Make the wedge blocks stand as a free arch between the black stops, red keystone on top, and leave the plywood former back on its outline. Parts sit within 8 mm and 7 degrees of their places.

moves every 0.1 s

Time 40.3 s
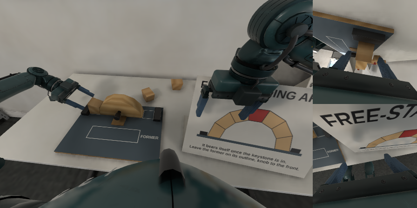C546 R543564301500600500600500492110e612535284 L414597348578561487517499599079e378548282

L496473519506528520500
L497472522509531522500
Re500500499 L497471520512531521500e533470533
L498472518514532520500
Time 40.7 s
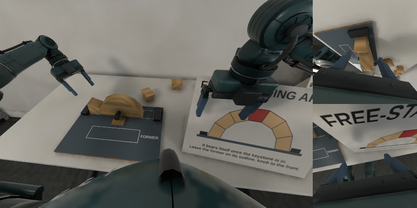C546 R543564301500600500600500492110e612535284 L412585357546583469557499582079e392539299

L500476511516532519500
L504481502518532516500
L506485492520531513500
L509488484520529510500
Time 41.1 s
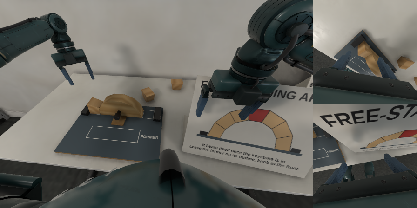C546 R543564301500600500600500492110e612535284 L414576358510598481589500545079e389531296

L512490479520528507500
L515490478521530505500
L515490479520528503500e476498467
L512492483516521501500e482500473
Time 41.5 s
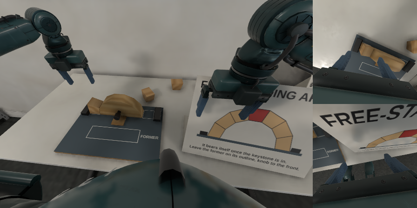C546 R543564301500600500600500492110e612535284 L419571349499599511600500504079e378530282

L508495489510514500500
L504498495
L502500499500502499500
hold
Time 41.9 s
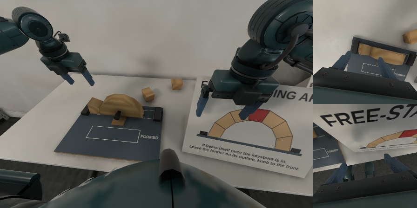C546 R543564301500600500600500492110e612535284 L421570346501598520600501491079e375531277

hold
B499500498
B499500489
B500500475
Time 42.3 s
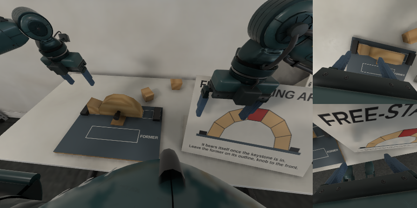C546 R543564301500600500600500492110e612535284 L421570346502598520600500491079e375531277

B500499461
B500499448
B499499438
B499499432
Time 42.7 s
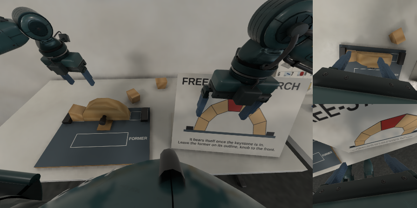C546 R543564301500600500600500492110e612535284 L421570346502598520600500491079e375531277

B500498429
B500499429
B499499432
B499499438
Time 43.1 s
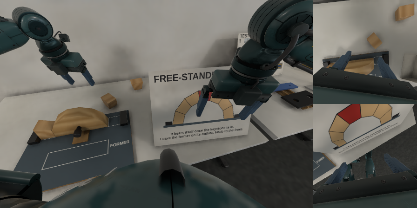C546 R543564301500600500600500492110e612535284 L421570346502598520600500491079e375531277

B500499446
B500499458
B500499471
B500500487
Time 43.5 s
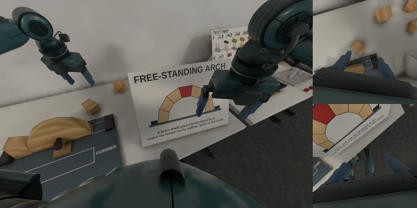C546 R543564301500600500600500492110e612535284 L421570346502598520600500491079e375531278

hold
hold
hold
hold
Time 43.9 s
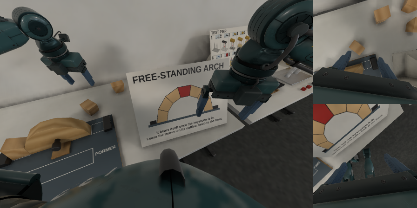C546 R543564301500600500600500492110e612535284 L421570346502598520600500491079e375531277

hold
L501508511505508499500
L503516525510517498500
L505525537514524496500
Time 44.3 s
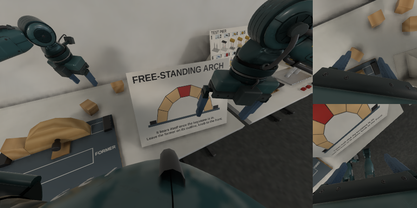C546 R543564301500600500600500492110e612535284 L422575354508595529597499474079e374532277

L507530544517530494500
L507532546517533492500
L508531545516533490500
L508529543515531488500
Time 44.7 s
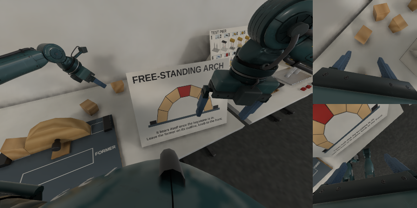C546 R543564301500600500600500492110e612535284 L426589373538584539573499432079e376539281

L508527540514529487500e520529526
L507522531511523489500e523532526
L505517521507517491500e522526520
L503509512504509495500e515514514
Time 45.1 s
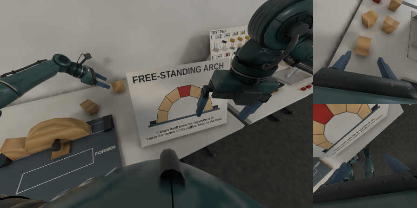C546 R543564301500600500600500492110e612535284 L428597385562571534548500413079e385551291

L501503505502503498500
hold
hold
hold
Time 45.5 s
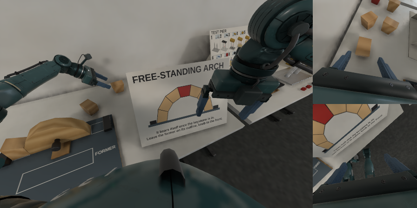C546 R543564301500600500600500492110e612535284 L428597385562570534547500412079e387552292

L507509507499500500490
L514518513499501500500
L517522514
L516520511
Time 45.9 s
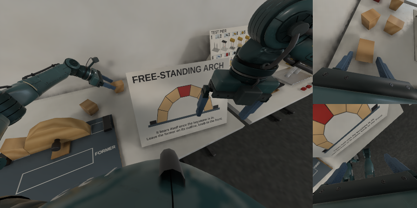C546 R543564301500600500600500492110e612535284 L433604390563571532546499411069e393555297

L516519509
L514516507
L508509504500500501500
hold
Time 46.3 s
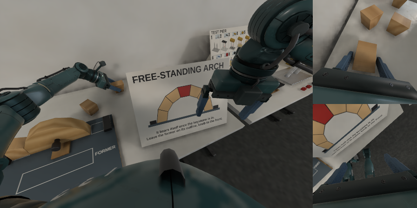C546 R543564301500600500600500492110e612535284 L439610393563571532546499411069e399558301

hold
L500500500500500500460
L500500500500500500460
L500500500500500500460
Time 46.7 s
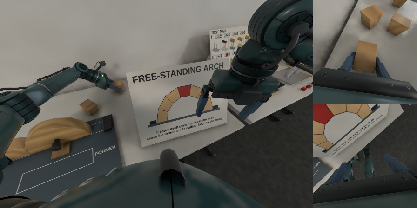C546 R543564301500600500600500492110e612535284 L439610393562571532546500411050e399558301

L500500500500500500460
L500500500500500500490
L500500500500500500490
L500500500500500500490
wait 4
L500488499
L500475497500500501500
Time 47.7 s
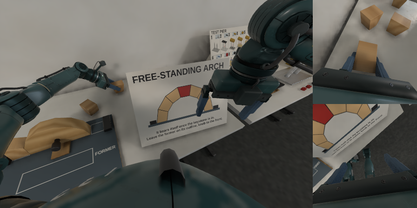C546 R543564301500600500600500492110e612535284 L439609392562571532546499411049e398558301

L499466489498500505500
L498465478495501510500e479472490
L496464465491501516500
L495466454489501521500
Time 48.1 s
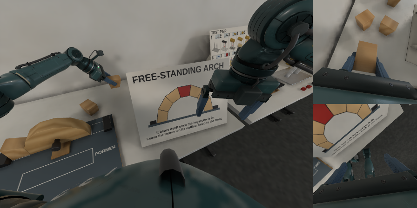C546 R543564301500600500600500492110e612535284 L438594383551582526546500411049e390547296

L495478445487501525500
L494490439485501528500
L493498437484502530500e497480496
L492501436484502530500
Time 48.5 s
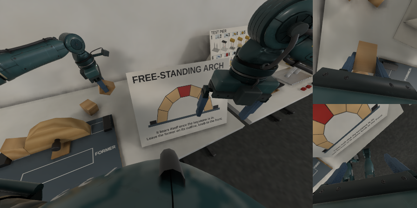C546 R543564301500600500600500492110e612535284 L435588358514599507544501410049e385536292

L492503436485501530500
L493506437485501530500
L494512442486501528500e510493510
L494516450488501525500e513487512
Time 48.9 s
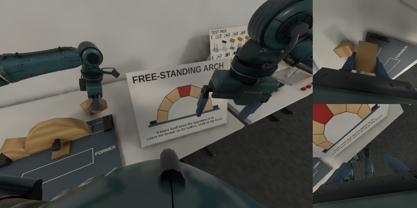C546 R543564301500600500600500492110e612535284 L432591331471595487542501409049e387533294

L496514462491501519500e514487512
L498510476494501512500e511490509
L499506488496500506500e506495505
L500502496e504498503
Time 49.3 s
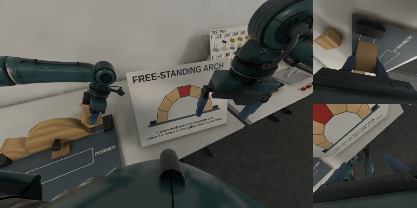C546 R543564301500600500600500492110e612535284 L430595319452585479541501409049e392529298

hold
hold
L500500500
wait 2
L498508500500501500500
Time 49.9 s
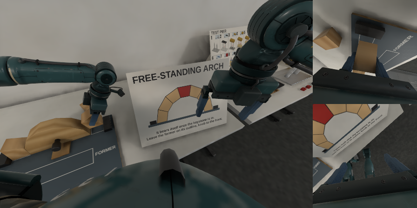C546 R543564301500600500600500492110e612535284 L431596319452585479541500409049e392529298

L496516501499501500500
L495519501499501500500
L496516500
L497512499
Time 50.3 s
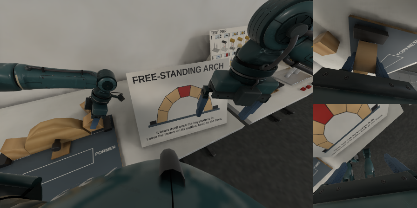C546 R543564301500600500600500492110e612535284 L429603319452585478540499408049e392532299

L497509499
L499508500
L500507500
L500503500
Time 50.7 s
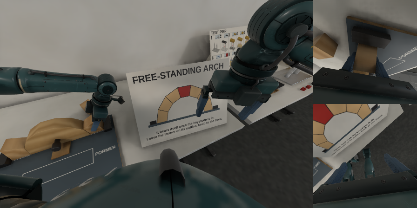C546 R543564301500600500600500492110e612535284 L428607319452585478540499408049e392534299

hold
hold
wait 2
L500500500500500500523
hold
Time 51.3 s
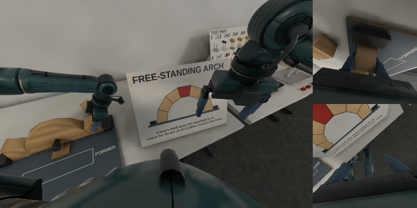C546 R543564301500600500600500492110e612535284 L428607319452585478540499408055e391534299

hold
hold
hold
hold
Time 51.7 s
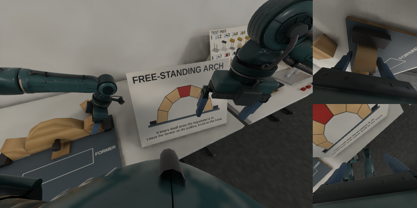C546 R543564301500600500600500492110e612535284 L428607319452585478540499408072e392534299

L503493501
L509482504
L511473506500501499506
L510467507501502498500e505478501
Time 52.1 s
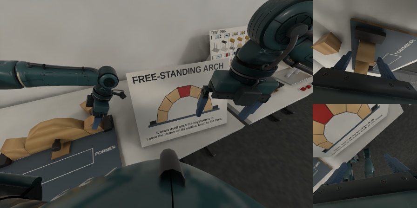C546 R543564301500600500600500492110e612535284 L431598321453586479539499408078e393532299

L504461510502505496500e499470494
L495454514503509492500e486474482
L485461519504515486500e474487472
L479480525504521480500
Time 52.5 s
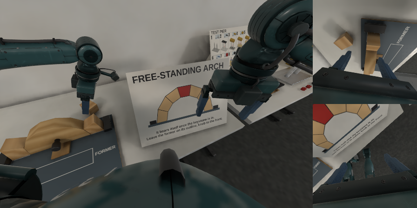C546 R543564301500600500600500492110e612535284 L428581328465593491522499402078e387522292

L477501528503525477500
L476515529501526475500
L476521528499526475500
L476523526497526476500
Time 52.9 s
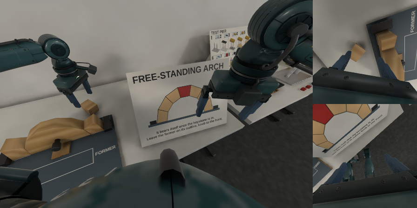C546 R543564301500600500600500492110e612535284 L418588340501600498483498401078e376529279

L477522525496525477500
L477521523494524478500
L481517518493521481500
L487512512494515487500
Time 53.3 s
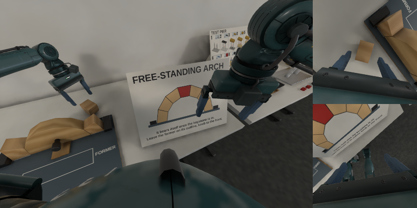C546 R543564301500600500600500492110e612535284 L409596349529594484452500412078e378534283

L492506507497509493500
L497502503
L500500501500501500500
hold
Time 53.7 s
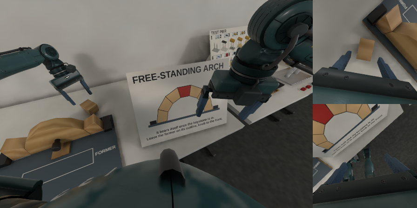C546 R543564301500600500600500492110e612535284 L408597350532593480447500415078e381536287

L500501500500500500500
hold
hold
hold
L504512497500500501490
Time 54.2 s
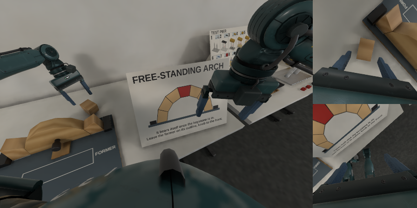C546 R543564301500600500600500492110e612535284 L407597350532593480447500415078e381536287

L508525494
L509529494
L509527494
L508525495
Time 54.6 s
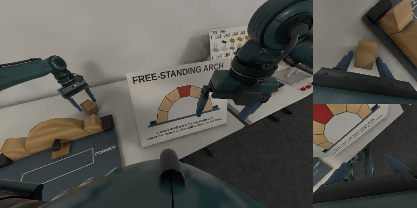C546 R543564301500600500600500492110e612535284 L411608348531593480447500415068e380540287

L507521496
L504512498
hold
L500500500
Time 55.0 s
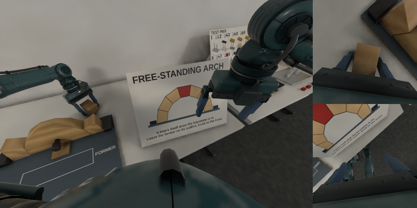C546 R543564301500600500600500492110e612535284 L413614347531593480447500415068e381542287

L500500500500500500460
L500500500500500500460
L500500500500500500460
L500499500500500500460
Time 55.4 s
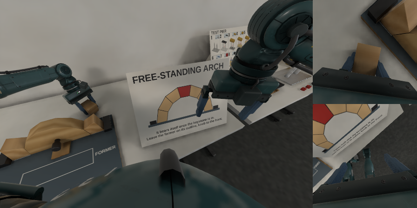C546 R543564301500600500600500492110e612535284 L413614347531593480447500415050e381542287

L500499500500500500460
L500500500500500500490
L500500500500500500490
L500500500500500500490
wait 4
L500487500500499500500e498492498
L501475499501498501500e495487495
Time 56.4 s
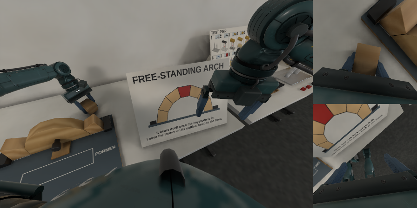C546 R543564301500600500600500492110e612535284 L413610347531593481448500414050e380541286

L503468494503494505500
L504467489504489509500
L506460483506482515500
L507456478507477520500
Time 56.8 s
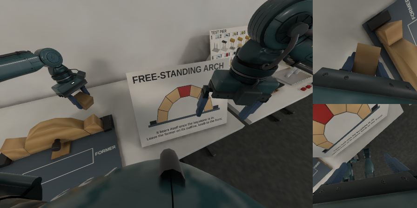C546 R543564301500600500600500492110e612535284 L415594341516598494467499406050e375534278

L508461475506474522500
L508469473504474523500
L507483472501474524500
L507496471499473525500e513487520
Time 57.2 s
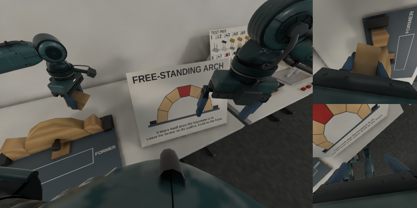C546 R543564301500600500600500492110e612535284 L418584329482598499506500400050e374530276

L508506470497474524500
L508510471495476522500
L506510477494481517500e519493525
L504507484495487511500e515490517
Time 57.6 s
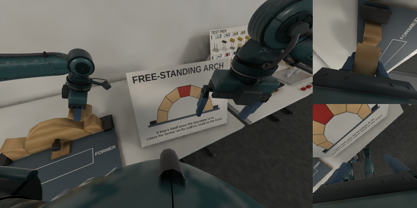C546 R543564301500600500600500492110e612535284 L421587318457588483537500407050e382526287

L502503492498493506500
L501501497
hold
hold
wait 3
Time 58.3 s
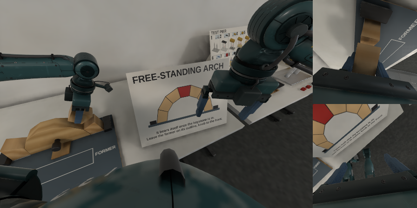C546 R543564301500600500600500492110e612535284 L422588316454587480540500408050e384525289

L498507498499500500500
L496515497
L496515498
L497512498
